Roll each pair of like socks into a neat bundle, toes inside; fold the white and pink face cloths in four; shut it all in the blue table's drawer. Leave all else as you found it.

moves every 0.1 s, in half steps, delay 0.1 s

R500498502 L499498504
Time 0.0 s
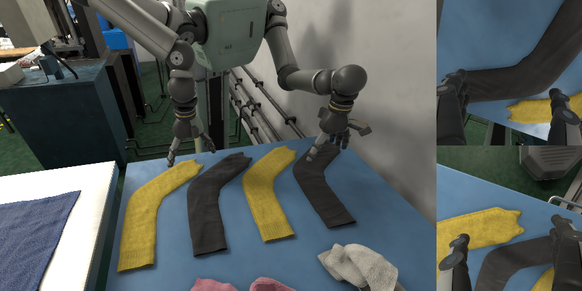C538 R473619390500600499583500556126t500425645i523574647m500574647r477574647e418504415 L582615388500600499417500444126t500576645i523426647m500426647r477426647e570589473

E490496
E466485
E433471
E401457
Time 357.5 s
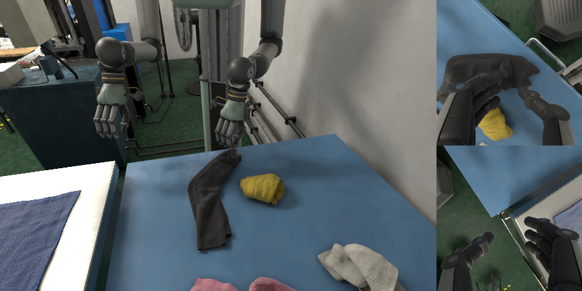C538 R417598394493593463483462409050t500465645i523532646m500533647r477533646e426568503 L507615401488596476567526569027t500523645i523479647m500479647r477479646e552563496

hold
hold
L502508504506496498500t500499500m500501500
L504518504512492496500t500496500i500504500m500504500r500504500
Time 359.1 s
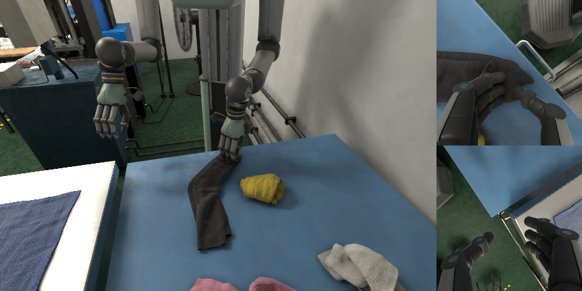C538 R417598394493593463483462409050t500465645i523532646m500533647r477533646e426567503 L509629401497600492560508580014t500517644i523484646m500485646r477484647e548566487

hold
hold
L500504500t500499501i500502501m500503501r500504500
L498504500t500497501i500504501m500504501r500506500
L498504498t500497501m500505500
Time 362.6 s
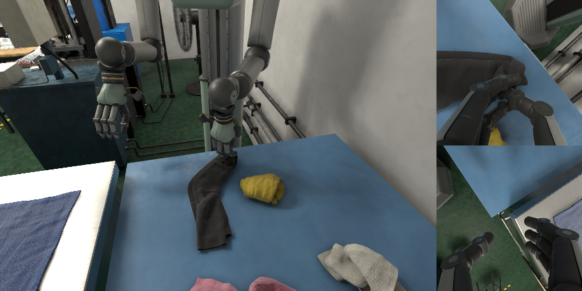C538 R417598394493593463483462409050t500465645i523532646m500533647r477533646e426568503 L503621393508598516559483579000t500497640i523508641m500489649r477510641e533568466

L490502486510500496500
L490508486510500496500
L490510486510500494500
L490510486510500494500
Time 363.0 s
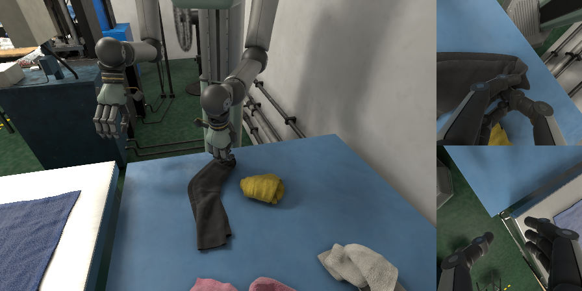C538 R417598394493593463483462409050t500465645i523532646m500533647r477533646e426568503 L500622389512597523558475577000t500497640i523508641m500489649r477510641e530566458

L488510486512500494500
L490508490510500496500
L496502496
hold
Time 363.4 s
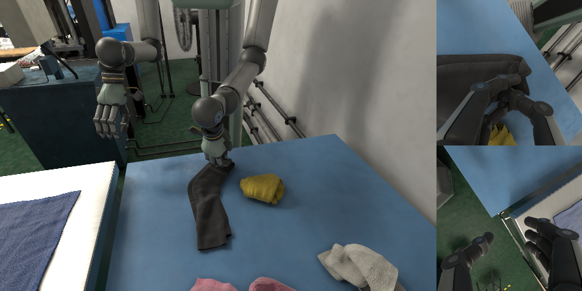C538 R417598393493593463483462409050t500465645i523532646m500533647r477533646e426568503 L498624387515594531557466575000t500497640i523508641m500489649r477510641e527565451

hold
hold
hold
hold
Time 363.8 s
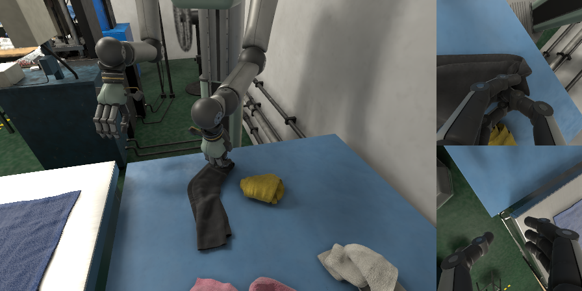C538 R417598394493593463483462409050t500465645i523532646m500533647r477533646e426568503 L498624387515594530557467575000t500497640i523508641m500489649r477510641e527565451

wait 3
L498500498502500498500
L494500492504500498500
L492500488504500498500
L492502490504500498500
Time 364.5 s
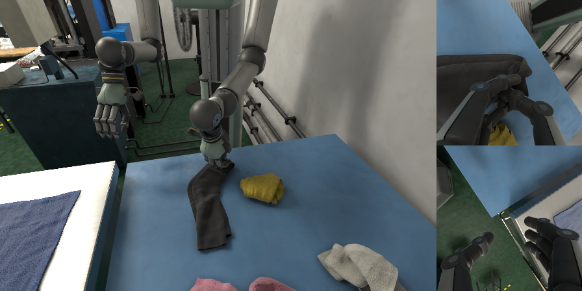C538 R417598394493593463483462409050t500465645i523532646m500533647r477533646e426568503 L498624385516593532557465574000t500497640i523508641m500489649r477510641e526564448

L492504490
L494506492
L494506494
L494506494
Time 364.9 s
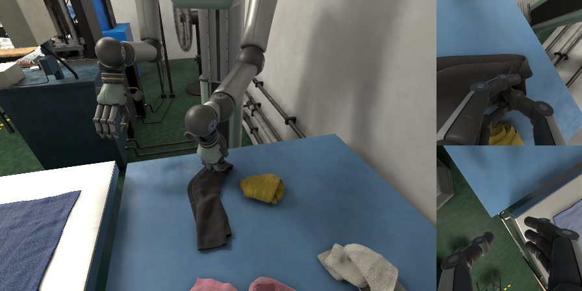C538 R417598394493593463483462409050t500465645i523532646m500533647r477533646e426568503 L496625383517593534557463574000t500497640i523508641m500489649r477510641e525563445

hold
L500500500
hold
hold
L498500498510500494500t500491494i500498500m500518492r500498500
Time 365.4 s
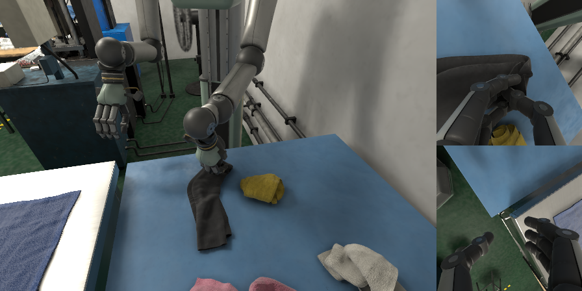C538 R417598394493593463483462409050t500465645i523532646m500533647r477533646e426568503 L495626382517593533557463574000t500497640i523508641m500489649r477510641e525562444

L496502494520500490500t500504500i500488504m500507496r500487504
L492502490524500488500t500518504i500481504m500496497r500474505
L494504492524500488500t500521504i500476504m500494497r500477504
L494502492522498488500t500521505i500481503m500491499
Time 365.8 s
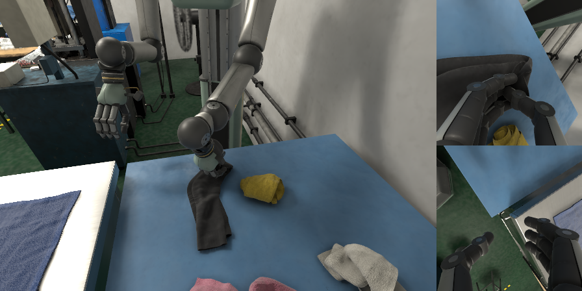C538 R417598394493593463483462409050t500465645i523532646m500533647r477533646e426568503 L494627381524585546554449567000t500504641i523496644m500488647r477495645e519556431

L496500494518498490500m500492500r500489502
L498498498502500500500i500494501m500493500r500491501
L500498502482500510500r500491501
L502500506472500514500m500495501r500492501
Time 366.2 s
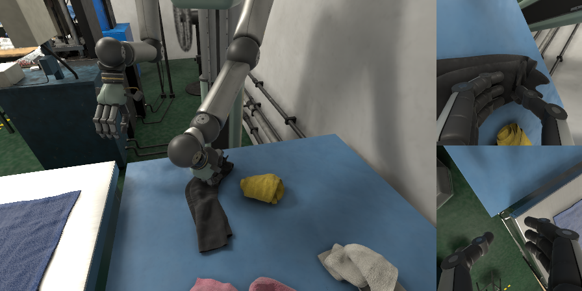C538 R417598393493593463483462409050t500465645i523532646m500533647r477533646e426568503 L493627379526581553551442564021t500520645i523481647m500482646r477485645e518554428

L504500506470500514500t500501500m500495501r500492502
L502500504472502514500m500496501r500493502
L502500504472502514500
L500498504474500514500
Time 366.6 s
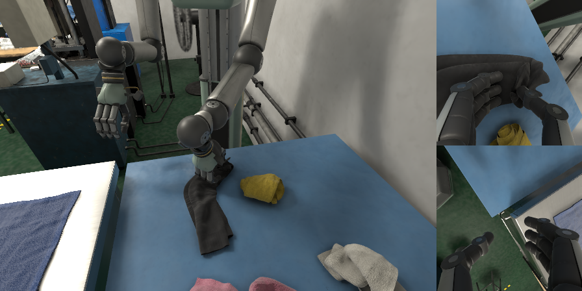C538 R417598394493593463483462409050t500465645i523532646m500533647r477533646e426568503 L493627380517592534556462573025t500521645i523480647m500479646r477479646e524561441

L500498504478500512500
L500498502480500510500m500499501
L500500502480500510500m500502500r500499501
L500500500478500512500r500500501
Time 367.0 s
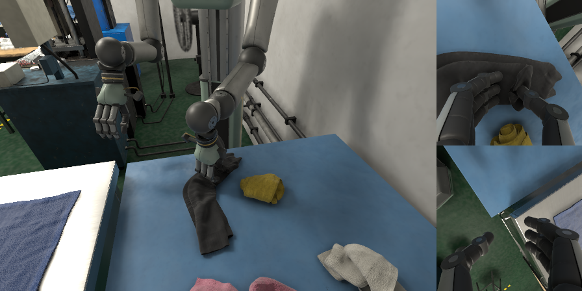C538 R417598394493593463483462409050t500465645i523532646m500533647r477533646e426568503 L493627379510598519559479578027t500522645i523480647m500477647r477476647e528565450

L498500500478500512500r500503500
L498500498480500510500
L498500498484500508500m500501500r500503499
L498500498490500504500r500502499
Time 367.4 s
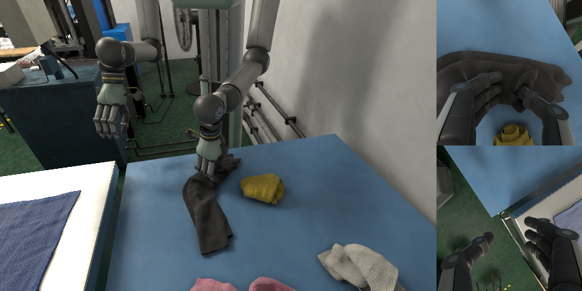C538 R417598394493593463483462409050t500465645i523532646m500533647r477533646e426568503 L492627378502600503560496580025t500522645i523480647m500479647r477478648e533567457

L498498500494500502500
L498488500
L500478500
L498470498
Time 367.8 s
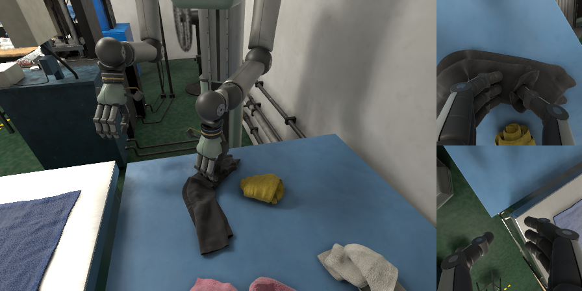C538 R417598394493593463483462409050t500465645i523532646m500533647r477533646e426568503 L492625378500600500560500580024t500522645i523480647m500480647r477480647e534567458

L498468498
L496466498
L498468500
L504480506490500504500
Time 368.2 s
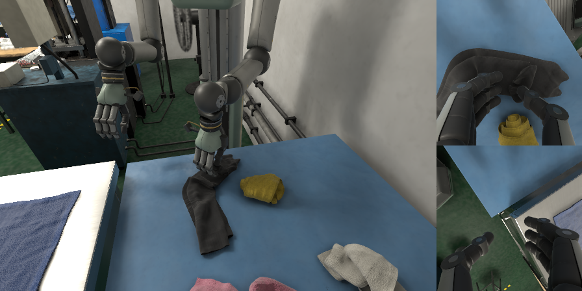C538 R417598394493593463483462409050t500465645i523532646m500533647r477533646e426568503 L491619377500600500560500580024t500522645i523480647m500480647r477480647e532567458

L510490514482500510500
L514496522478500512500
L514496522476500512500
L514498520476500512500
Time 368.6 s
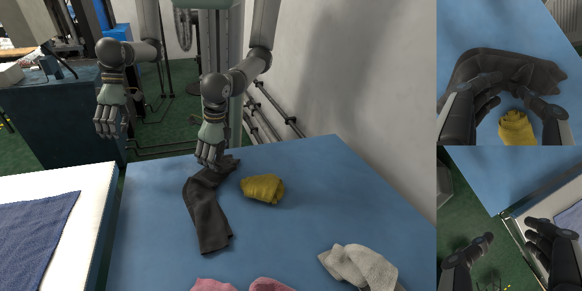C538 R417598394493593463483462409050t500465645i523532646m500533647r477533646e426568503 L493617380493599487559515579024t500522645i523480647m500480647r477480647e540568469

L514498518478500512500
L514498518478500510500
L512498518478500510500
L508498514486500508500
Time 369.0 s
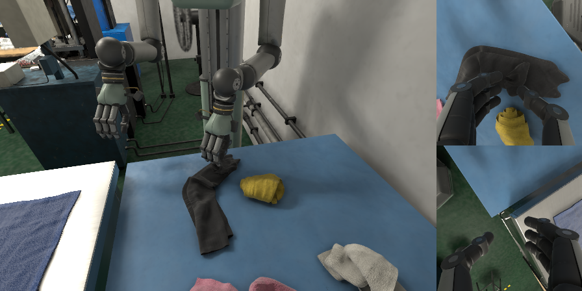C538 R417598394493593463483462409050t500465645i523532646m500533647r477533646e426568503 L496616383486594470557532575024t500522645i523480647m500480647r477480647e553567478

hold
hold
hold
hold
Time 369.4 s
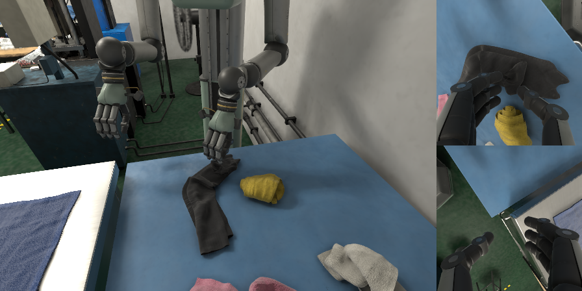C538 R417598394493593463483462409050t500465645i523532646m500533647r477533646e426568503 L496616384483593466556537574024t500522645i523480647m500480647r477480647e554566480

L508502510508504496500t500498500i500502500m500502500r500502500
L516506520514508492500t500497500i500501500m500501500r500501500
L518510524518508490500t500491497i500505499m500504499r500505499
L518510524518506490500t500498500i500502500m500502500r500502500
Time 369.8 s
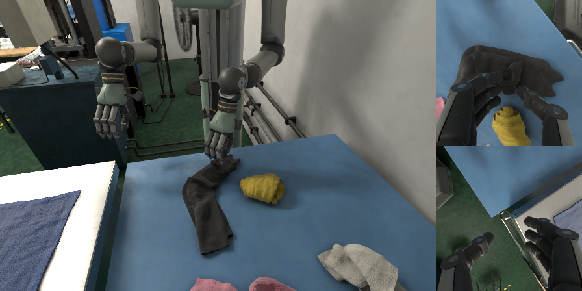C538 R417598394493593463483462409050t500465645i523532646m500533647r477533646e426568503 L498617386485595473560530574022t500520645i523481647m500481647r477481647e547567482

L518508524518506490500t500494498i500504499m500504499r500504499
L518510522518508490500t500502501i500500501m500501500r500501500
L516516518516506490500i500499500
L512522512512502492500
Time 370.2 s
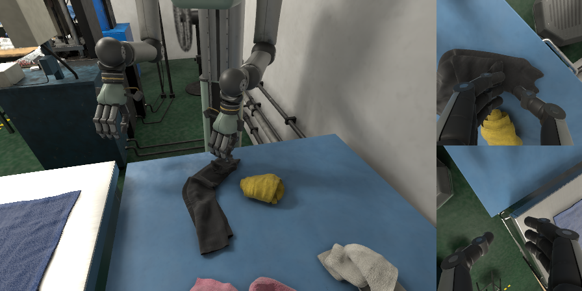C538 R417598394493593463483462409050t500465645i523532646m500533647r477533646e426568503 L502620391491599487566515574015t500516644i523484647m500484646r477484646e541567481

L510526510512500492500
L508528510510500494500r500499500
L504530506506500496500
L502528504
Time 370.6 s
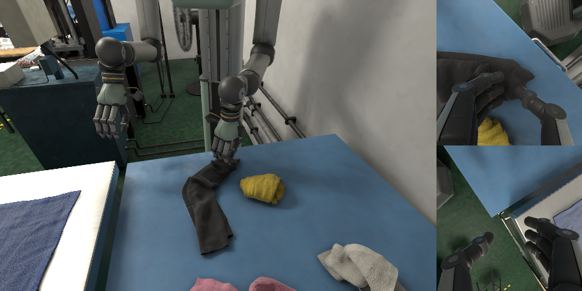C538 R417598394493593463483462409050t500465645i523532646m500533647r477533646e426568503 L504626393497600495567506574017t500518645i523483646m500484646r477483646e542568479

L502516502
hold
hold
L500504502t500502501
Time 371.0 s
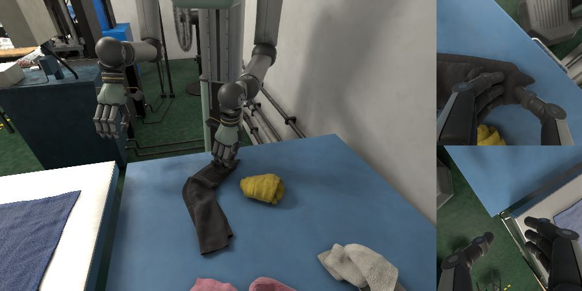C538 R417598394493593463483462409050t500465645i523532646m500533647r477533646e426568503 L504629393497600496567505574016t500517644i523483646m500484646r477483646e542568478

hold
Lt500503501
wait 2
Lt500503502i500501501
hold
Lt500503502
hold
Lt500498501i500504500m500502501r500502501
Lt500495500i500506499m500504500r500504500
Li500506499
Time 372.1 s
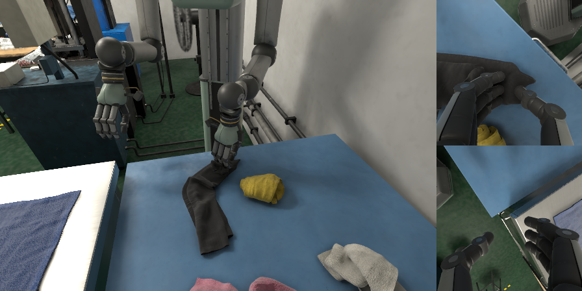C538 R417598394493593463483462409050t500465645i523532646m500533647r477533646e426568503 L504629393497600496567505574015t500517645i523485647m500484647r477483647e542568478

Lt500495500i500506500m500505500r500505500
Lt500496500i500505500m500505500r500505500
Lt500496500i500505500r500505500
Lt500496501i500505500m500505500r500505500
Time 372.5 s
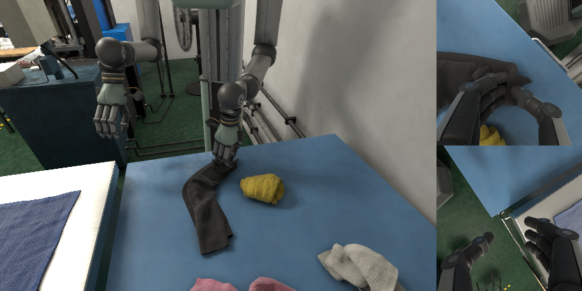C538 R417598394493593463483462409050t500465645i523532646m500533647r477533646e426568503 L504629393497600495567505574004t500511644i523492647m500490647r477489647e542568478

Li500505500m500505500r500505500
Lt500496501i500505500m500505500r500505500
Lt500501500i500505500m500506499r500505500
Lm500502499r500505500
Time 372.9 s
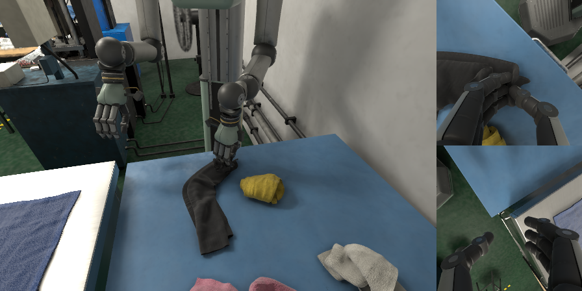C538 R417598394493593463483462409050t500465645i523532646m500533647r477533646e426568503 L504629393497600495567506574000t500509646i523497647m500491648r477494647e542568478

Lr500505500
Lt500490496i500504498m500507497r500503498
Lt500481492i500508496m500511496r500506496
Lt500474486i500511493m500515493r500509493
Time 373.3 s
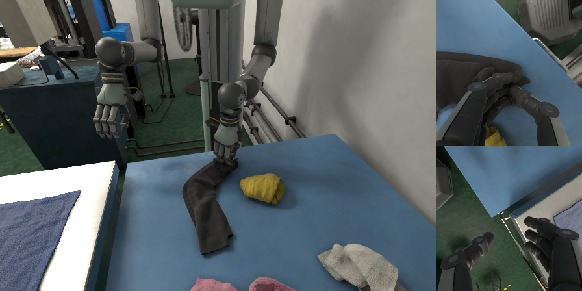C538 R417598394493593463483462409050t500465645i523532646m500533647r477533646e426568503 L504629393497600495567506574000t500509645i523500646m500491647r477499646e542568478

Lr500508495
Lt500478487i500506497
Li500503499r500502500
hold
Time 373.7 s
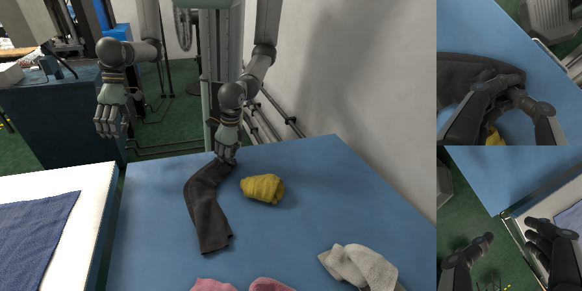C538 R417598394493593463483462409050t500465645i523532646m500533647r477533646e426568503 L504629393497600495567506574000t500504643i523507642m500488648r477507641e542568478

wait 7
L500494502
L500484500502500498500
L498476498504500496500m500520492
L496474496504500496500t500487492
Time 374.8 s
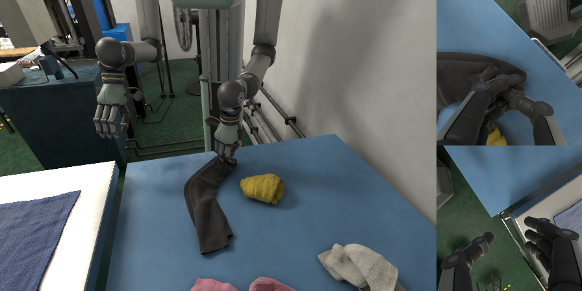C538 R417598393493593463483462409050t500465645i523532646m500533647r477533646e426568503 L504626393498600497567504574000t500497640i523509642m500488648r477507641e541568477

L494476494506500496500m500520492
L492476492508500496500
L490478492508500496500t500489493r500501499
L490478490508500494500i500501499
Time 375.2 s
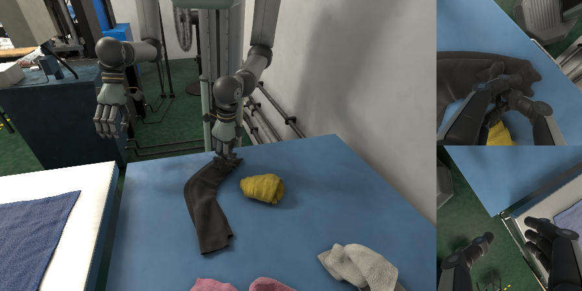C538 R417598394493593463483462409050t500465645i523532646m500533647r477533646e426568503 L502621391501600502567498575000t500496640i523510641m500488649r477507641e537568473

L488482488510500494500t500502502i500491504m500513496r500494504
L488486486510500494500r500493504
L486488484510500494500t500503502i500490504m500512496r500493504
L486488484510500494500t500506503i500492503m500508498r500493503
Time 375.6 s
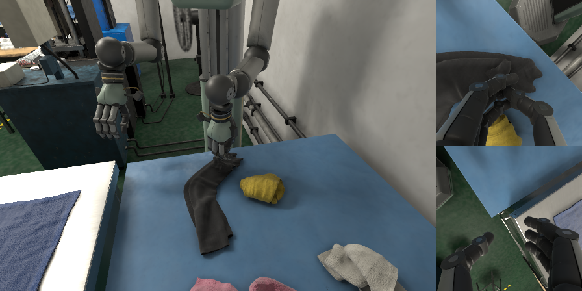C538 R417598394493593463483462409050t500465645i523532646m500533647r477533646e426568503 L500618388506599509566489574000t500500642i523502645m500489649r477502644e532567465

L484490484510500494500t500506502m500507497
L484494484512500494500
L484496484512500492500
L486498484510500494500t500501500i500500499r500500499
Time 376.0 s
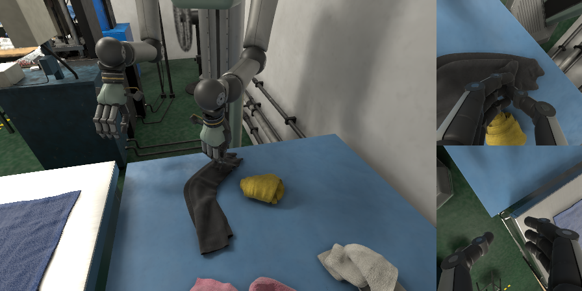C538 R417598394493593463483462409050t500465645i523532646m500533647r477533646e426568503 L496617384511598518566479573000t500504644i523497646m500491649r477497646e528566456

L492498490506500496500i500501500r500501500
Lm500505498
Lt500499500
hold
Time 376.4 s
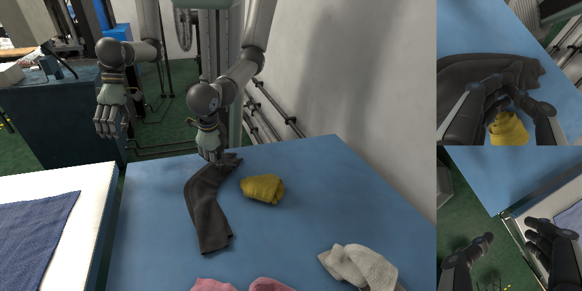C538 R417598394493593463483462409050t500465645i523532646m500533647r477533646e426568503 L495617383513597521565476572000t500505643i523498646m500491648r477498646e526565452

hold
Lt500501500
hold
Lm500504498
Lt500499500m500505498
L504500504498500502500t500500499i500499500m500504498r500499500
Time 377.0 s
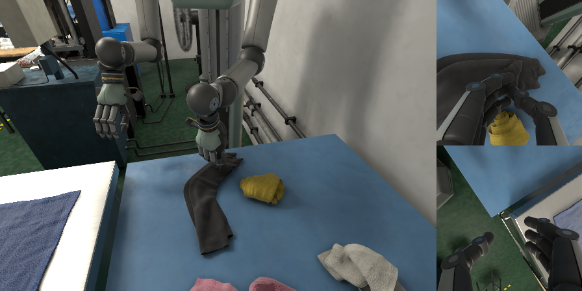C538 R417598394493593463483462409050t500465645i523532646m500533647r477533646e426568503 L495617383513597521565476572000t500505643i523498646m500491648r477498646e526565452

L512502514492500506500t500505501i500495500m500499499r500494500
L520504524486500508500t500513501i500487500m500491499r500487500
L524504528482500510500t500517501i500486500m500490499r500486500e522512560
L524506528482500510500i500487501m500489500r500488501
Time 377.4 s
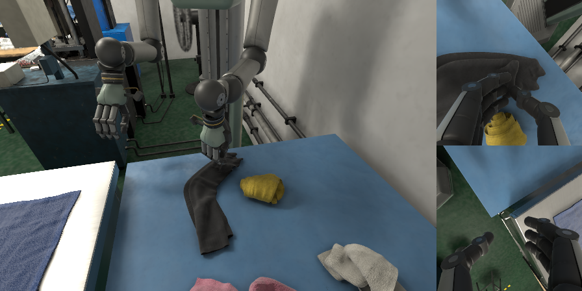C538 R417598394493593463483462409050t500465645i523532646m500533647r477533646e426568503 L498618387507599512566486574010t500514644i523489646m500486647r477488646e530567462

L524506528484500510500t500508501m500494500
L524506526484500510500i500496500r500496500
L522506526484500510500
L522508524484500508500
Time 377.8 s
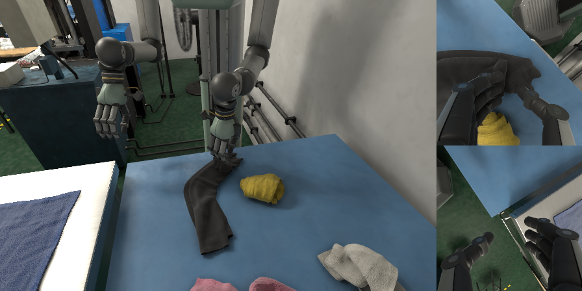C538 R417598394493593463483462409050t500465645i523532646m500533647r477533646e426568503 L503619392500600500567501575024t500522645i523481647m500480647r477481647e536568475

L516516518488500506500
L512524514492500504500t500499500m500501499
L508530510496500502500
L506532508496500502500
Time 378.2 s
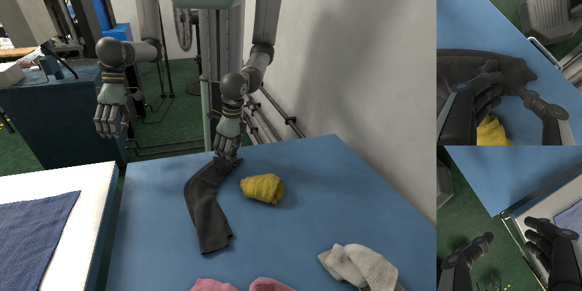C538 R417598394493593463483462409050t500465645i523532646m500533647r477533646e426568503 L506624395496600493566507574023t500521645i523481646m500481647r477481647e542567481

L502530504
L502526502
L502514502
hold
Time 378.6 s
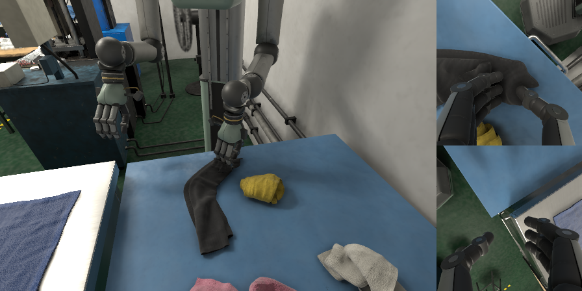C538 R417598394493593463483462409050t500465645i523532646m500533647r477533646e426568503 L506629395496600492566509574021t500519644i523481646m500481646r477481647e545567481

hold
hold
L498506502t500503501
Lt500500501i500502500m500502500r500502500
L498506500498500502500t500497501i500504500m500504500r500505500
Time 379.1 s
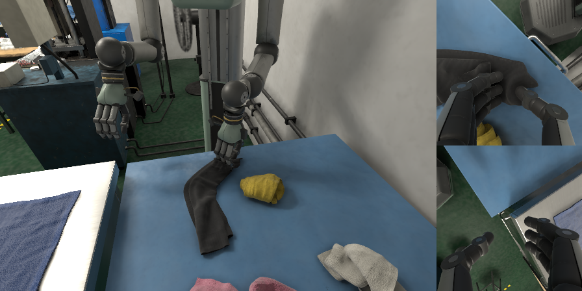C538 R417598394493593463483462409050t500465645i523532646m500533647r477533646e426568503 L506629395496600492566508574020t500519644i523481646m500481646r477481647e545567481

L498506500
L496506498496500502500i500504500m500504500r500505500
L496506498494500504500t500498501i500504500m500504500r500505500
L496506498494500504500t500498501i500504500m500504500
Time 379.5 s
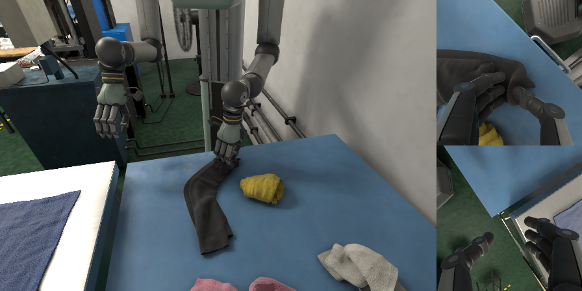C538 R417598394493593463483462409050t500465645i523532646m500533647r477533646e426568503 L506629394495599489566512574011t500514643i523486646m500486646r477487647e546567481

L498506500494500504500t500500501i500501500m500501500r500501500
L498506500t500494498i500504499m500505499r500505498
L498506500498500502500t500486494i500509497m500509497r500510496
L500504502498500502500t500484492i500510496m500511496r500511496
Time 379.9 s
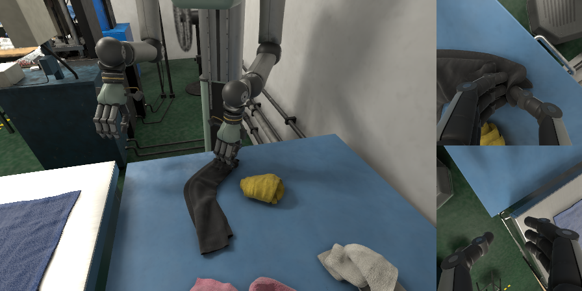C538 R417598394493593463483462409050t500465645i523532646m500533647r477533646e426568503 L505629393493599487566515574000t500508642i523490645m500490646r477492645e548567482

Lt500487494
L500502504t500491496i500504499m500508497r500503499
Lt500494498i500500501m500507498r500500501
Lt500497500i500498502m500506499r500498502
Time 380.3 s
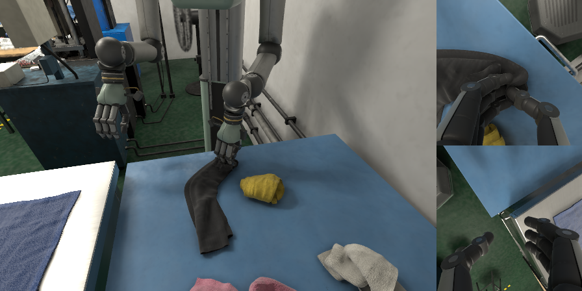C538 R417598394493593463483462409050t500465645i523532646m500533647r477533646e426568503 L505629393492599486566516574000t500505641i523496644m500489646r477498644e548567482

Lt500499500i500497502m500505499r500497502
L500496502502500498500t500501501
L500488502504500498500t500502501i500497501m500504499r500497501
L498482500504500498500t500502501i500497501
L498480500504500498500t500503501m500503499r500498501
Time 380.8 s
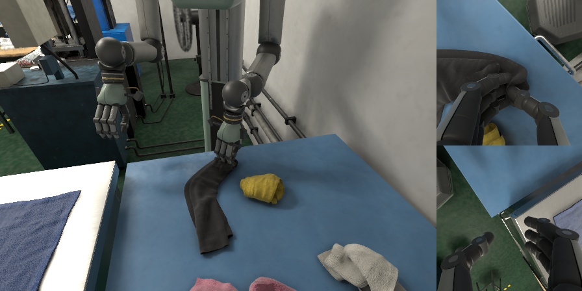C538 R417598394493593463483462409050t500465645i523532646m500533647r477533646e426568503 L505628393493599488566514574000t500507643i523494645m500489647r477495645e546567482

L498480498506500496500r500498501
L498480498506500496500t500502501i500499501m500502500
L498480496506500496500t500502501i500499501m500501500
L496482498506500498500
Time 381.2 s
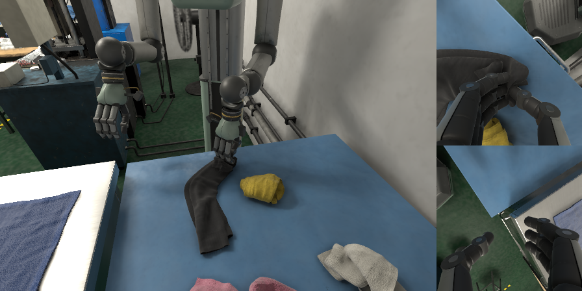C538 R417598394493593463483462409050t500465645i523532646m500533647r477533646e426568503 L505624393496600492566509574001t500509644i523492646m500491647r477493646e542568480

L496488498504500498500
hold
L502498502
hold
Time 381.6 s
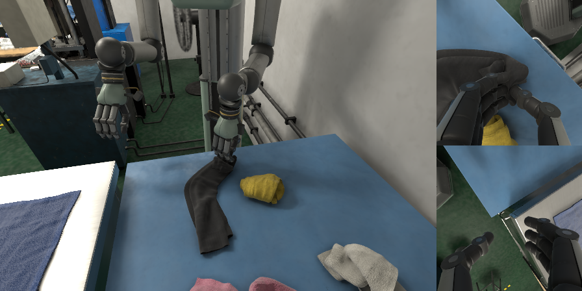C538 R417598394493593463483462409050t500465645i523532646m500533647r477533646e426568503 L504622392497600494566507575002t500510644i523491646m500491647r477493646e540568478

hold
hold
hold
L496492498504500498500t500499500
L494484494506500496500t500492497i500504498m500505498r500504499
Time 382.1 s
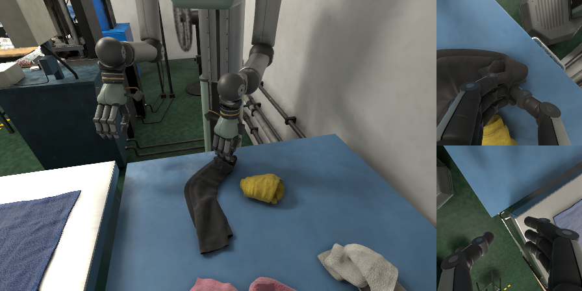C538 R417598394493593463483462409050t500465645i523532646m500533647r477533646e426568503 L504622392497600494566506575002t500510644i523491646m500491647r477493646e539568478

L490482488510500494500t500484492i500508496m500509496r500508496
L488484488512500494500t500479488i500512495m500513494r500511495
L486484486514500492500r500509496
L488486486514500492500
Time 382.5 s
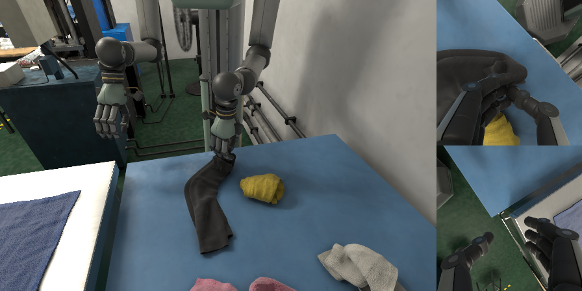C538 R417598394493593463483462409050t500465645i523532646m500533647r477533646e426568503 L502619390501600502566498575000t500505642i523499643m500490647r477501643e534568470

L488488486512500492500t500483490m500515494
L486492486512500492500t500484491
L486492484512500492500m500516494
L484492484512500494500
